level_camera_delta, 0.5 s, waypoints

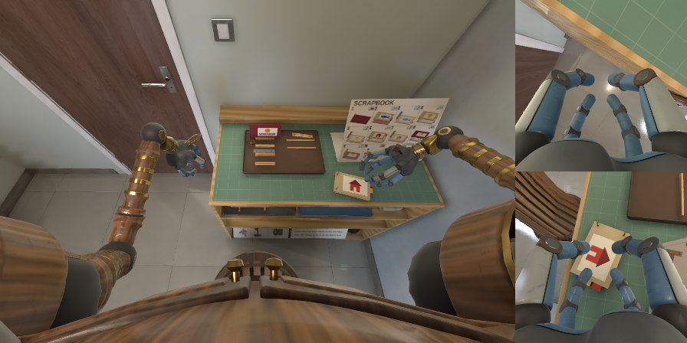R 479 757 416, -68 72 -13, 41 52 75, 59, tips 0 -40 179, 39 0 179, 0 39 179, -39 0 179. L -298 815 503, 24 96 14, 94 -20 -27, 40, tips 0 30 179, 30 0 179, 0 -29 179, -30 0 179. Base. Camera 849, 0 87 50, 100 0 0

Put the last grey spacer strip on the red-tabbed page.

R387497548527439493547t500477500i524500500m500524500r476500500 L500500500500500500501i500500500m500500500r499500500 B500500500
